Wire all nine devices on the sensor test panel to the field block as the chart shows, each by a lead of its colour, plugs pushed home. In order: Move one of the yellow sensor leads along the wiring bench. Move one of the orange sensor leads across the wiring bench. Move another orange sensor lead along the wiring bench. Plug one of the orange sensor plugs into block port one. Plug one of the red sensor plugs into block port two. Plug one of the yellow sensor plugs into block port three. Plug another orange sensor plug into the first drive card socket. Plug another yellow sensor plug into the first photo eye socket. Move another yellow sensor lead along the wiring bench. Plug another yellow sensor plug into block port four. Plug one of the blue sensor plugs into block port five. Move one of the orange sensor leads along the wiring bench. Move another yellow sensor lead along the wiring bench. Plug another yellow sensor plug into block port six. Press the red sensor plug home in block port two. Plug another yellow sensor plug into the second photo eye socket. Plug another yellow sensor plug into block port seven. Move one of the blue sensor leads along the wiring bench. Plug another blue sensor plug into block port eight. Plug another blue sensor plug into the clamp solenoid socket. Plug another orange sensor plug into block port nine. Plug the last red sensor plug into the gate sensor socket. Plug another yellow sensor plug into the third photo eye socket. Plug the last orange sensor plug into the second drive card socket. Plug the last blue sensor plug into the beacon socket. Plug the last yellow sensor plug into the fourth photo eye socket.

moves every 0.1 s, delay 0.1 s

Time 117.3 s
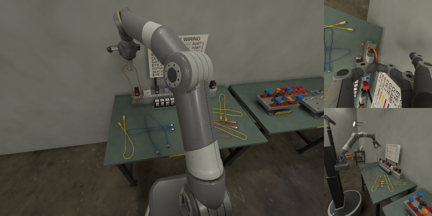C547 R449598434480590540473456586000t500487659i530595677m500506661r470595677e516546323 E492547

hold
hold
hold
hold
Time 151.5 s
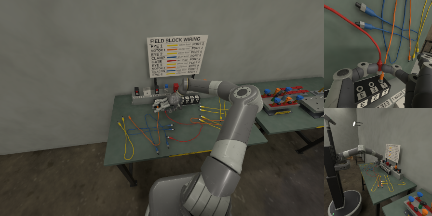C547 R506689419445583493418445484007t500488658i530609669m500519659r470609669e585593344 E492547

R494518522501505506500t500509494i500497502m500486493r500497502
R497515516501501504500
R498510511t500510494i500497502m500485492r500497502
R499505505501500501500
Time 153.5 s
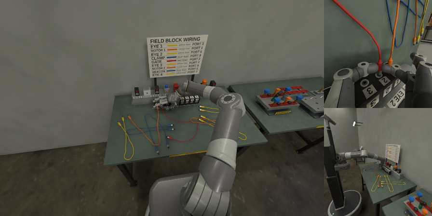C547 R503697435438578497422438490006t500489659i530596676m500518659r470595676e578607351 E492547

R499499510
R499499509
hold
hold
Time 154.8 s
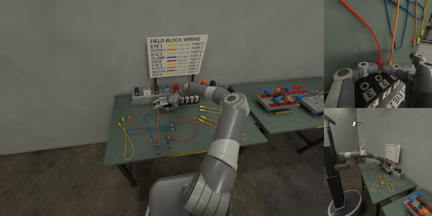C547 R504697430438579497422438490006t500489659i530594676m500518659r470595676e583604348 E492547

hold
hold
hold
R499499503499499500500
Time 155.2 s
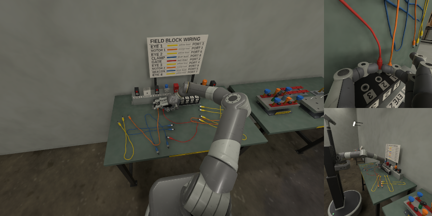C547 R504697429438579497422438490006t500489659i530594676m500518659r470595677e583604348 E492547

R499499505497498500500
R499500507496497500500
R499500508496497499500
R499500508
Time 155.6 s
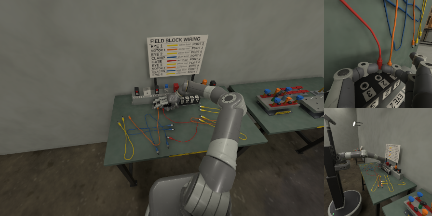C547 R504696432438578492422438490006t500489659i530594676m500518659r470595677e577607351 E492547

R498500507499499500500
R498501506
R497501507
R498501508
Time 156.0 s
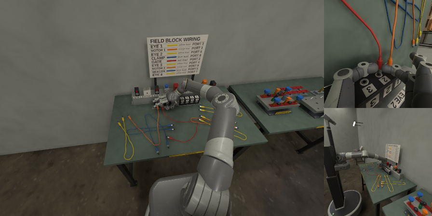C547 R503696434439578489422438489006t500489659i530594676m500518659r470595677e574609353 E492547

R498500510
R498500512
R498500513
hold
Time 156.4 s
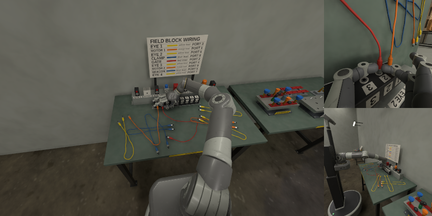C547 R503697437439578489422438490006t500489659i530594676m500518659r470595677e571611356 E492547

hold
R499500505
R499500501t500511492m500483491
R499500500t500504498m500494498
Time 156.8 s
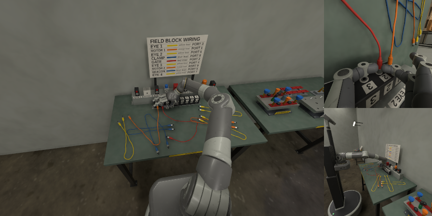C547 R503696436439578489422438489006t500489659i530594676m500518659r470595677e572610355 E492547

R499500500t500499500m500501500
Rt500498500m500502500
Rt500496500m500504500
Rt500495500m500505500
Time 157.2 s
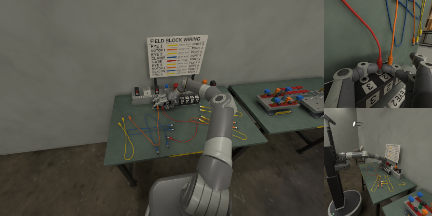C547 R503696436439578489422438490008t500488659i530594676m500519659r470595677e572609354 E492547

Rt500486500i500514493m500506500r500515492
Rt500489499i500520489m500503500r500517491
Rt500493499m500499501r500517490
Ri500515490r500513491
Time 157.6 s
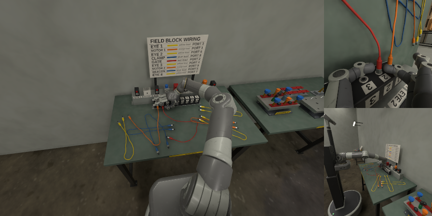C547 R503696436439578489422438490024t500476658i530609669m500524659r470609669e572609354 E492547

Ri500511492r500510492
Ri500509493r500508493
Ri500506495r500505496
R502498498r500508493e505500497
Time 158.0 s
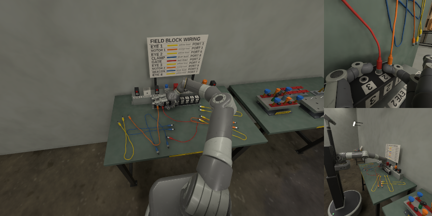C547 R503696436439578490422438490023t500475658i530622659m500522660r470618663e572609354 E492547

R504495495500500499500e508497496
R507488490500500498500r500504496e511484491
R508482484501500496500e513474489
R505478478501500493500r500501499e511464486
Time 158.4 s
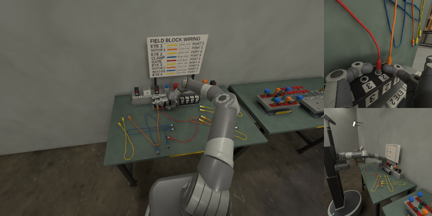C547 R505694434440579490421439490023t500475658i530625657m500522660r470624657e576606352 E492547

R499476475501499491500
R484481477501498491500r500505496
R469489481502498491500r500503497
R455495486502497491500r500501499
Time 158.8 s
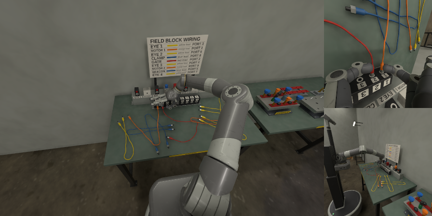C547 R501684423451587491414451487023t500475658i530625657m500522660r470624657e575587347 E492547

R447499489502496492500
R444502490502496493500
R444502490503497493500
R444501490503497493500e457495508
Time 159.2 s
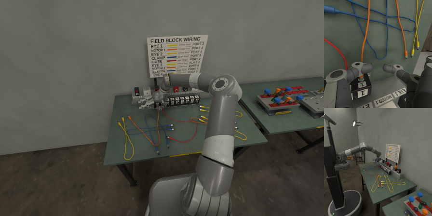C547 R482684418462592492410461482023t500475658i530625657m500522660r470625657e561582350 E492547

R444502490503496493500
R444502491504496494500
R445501491504497494500
R445501490504497493500
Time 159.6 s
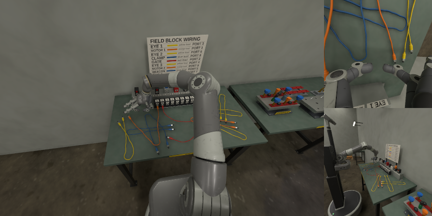C547 R454685414473596495407473475023t500475658i530625657m500522660r470625657e535581354 E492547

R445502490504496493500
R447502490504496494500
R451502491504497495500
R464501493503498496500
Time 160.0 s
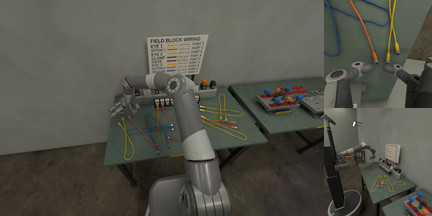C547 R430686410483599498407484468023t500475658i530625657m500522660r470625657e511584352 E492547

R477501496502498497500
R490500499
R497500500
hold
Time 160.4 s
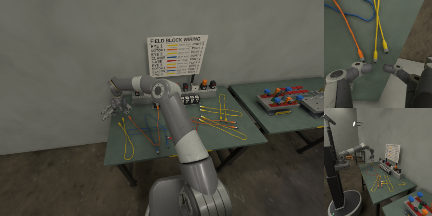C547 R421687409487599500407488466023t500475658i530625657m500522660r470625657e504586351 E492547

hold
R506505501e508502503
R512510503500500501500
R519517507500500502500
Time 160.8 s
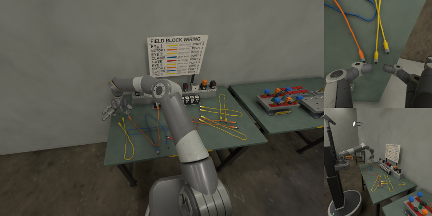C547 R423688409487599500407488466023t500475658i530625657m500522660r470625657e505587352 E492547

R525523509500500502500
R524526508
R519525506500499501500
R513520504500499501500
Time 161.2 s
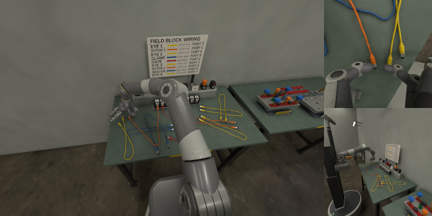C547 R433700412485599500407486465023t500475658i530625657m500522660r470625657e514591356 E492547

R509515503
R510509504
R510504504
R509497503
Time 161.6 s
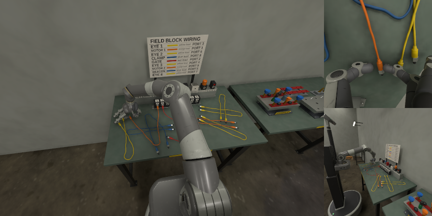C547 R437704414484599500408485465022t500476657i530625657m500522660r470625657e516593357 E492547

R505491502
R493488498
R481488492
R471493489
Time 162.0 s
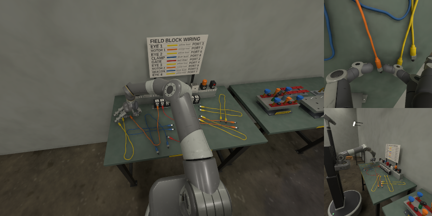C547 R435700413484599500408485465023t500476658i530625657m500522660r470625657e515590356 E492547

R467499488e478508497
R473506489
R483509493
R495510498
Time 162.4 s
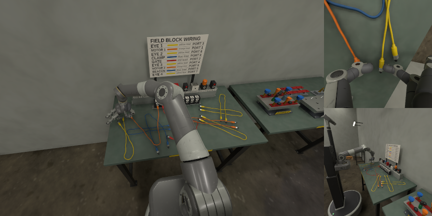C547 R424700409484599500407485465023t500476658i530625657m500522660r470625657e508592355 E492547

R502511501
R505510502t500498501
R506510502499500501500t500502502m500496500
R505510503t500503502m500495500
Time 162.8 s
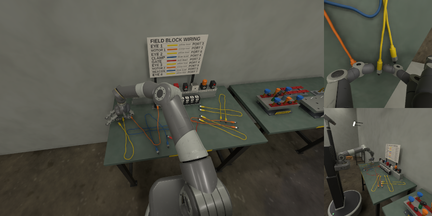C547 R423702409485599501407487465018t500480656i530625657m500521660r470625657e506594355 E492547

Rt500503502m500495500
R503507502t500502502m500495500
Rm500501500
Rt500497501m500499499
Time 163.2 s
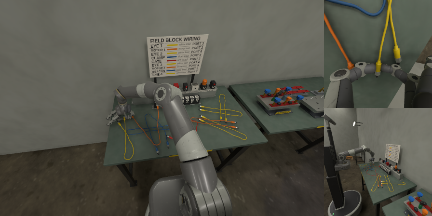C547 R424704409484599500407486465010t500484657i530625657m500517661r470625657e507595355 E492547

Rt500502498i500497502m500490495r500497502
Rt500507495i500494505m500482490r500494505
Rt500511493i500493506m500478487r500493506
Ri500492506m500481489r500492506
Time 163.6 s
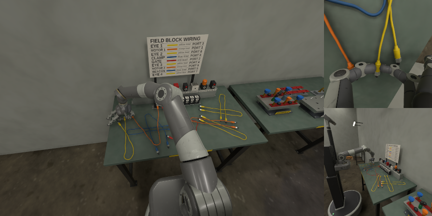C547 R424704409484599500407485465006t500484656i530620661m500513658r470620661e507595355 E492547

Rt500513494i500492506m500480489r500492506
Rt500513493i500492506r500492506
Ri500492505r500492505
Ri500492505r500492505
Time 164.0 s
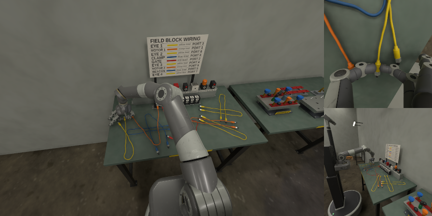C547 R424704409484599500407485465006t500484656i530610668m500513659r470610668e507595355 E492547

Ri500492505r500492505
R500499500i500492505r500492505
R500494500i500492504r500493504
R502484499
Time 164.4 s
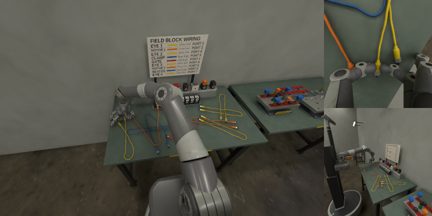C547 R424704409484599500407485465006t500484657i530602673m500513659r470601674e508595355 E492547

R507472498500501501500
R515463496499501502500i500497501r500498500
R524458493498502503500
R531455492498502504500r500498501
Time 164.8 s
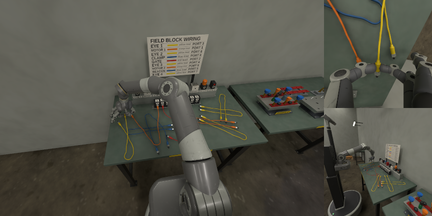C547 R431688407481598500407482467006t500484657i530596676m500513659r470597675e517582353 E492547

R534454490498502505500r500498501e546466489
R535454489497503505500
R535453490497503505500
R535456491497503505500
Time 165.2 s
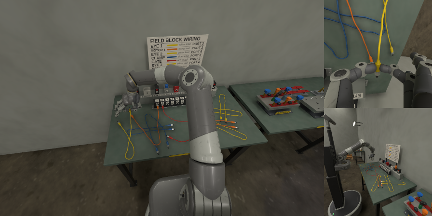C547 R445667402473596499408474471005t500484657i530595676m500513659r470595676e536567345 E492547

R537463493497502505500
R539477498497502505500
R542496506497503506500
R545513512497503506500
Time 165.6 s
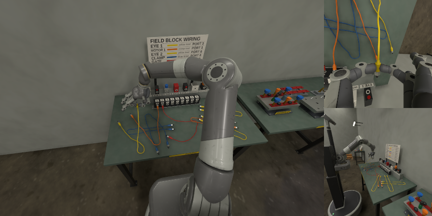C547 R460657401466594498409467475005t500484657i530595676m500513659r470595676e549560339 E492547

R548523516497503506500e541520503
R549528517498503506500
R548529517498503506500
R547529517498503506500
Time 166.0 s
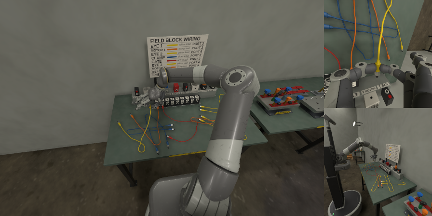C547 R483669409456590496412456481005t500484657i530595676m500513659r470595676e570570339 E492547

R547529518499503506500
R548529518499504506500
R547529517499504506500
R541528518499503506500
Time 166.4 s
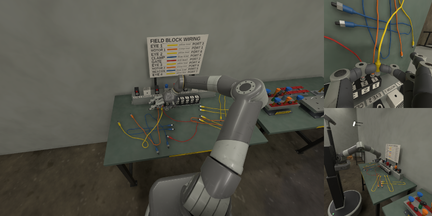C547 R504682416447585497416448487005t500484657i530595676m500513659r470595676e585583339 E492547

R531527519500502505500
R520525520500502505500
R508522522499501505500
R500517520499500504500
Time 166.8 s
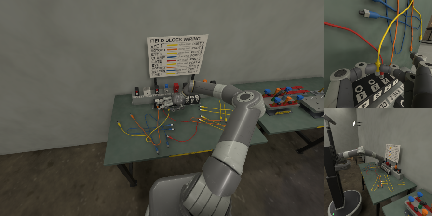C547 R514691424441581498420441489005t500484657i530595676m500513659r470595676e589595341 E492547

R497512514500500502500
R498507508
hold
hold
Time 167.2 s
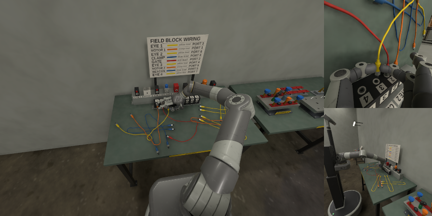C547 R513696430438579497422439489005t500484657i530595676m500513659r470595676e586604346 E492547

hold
hold
hold
hold
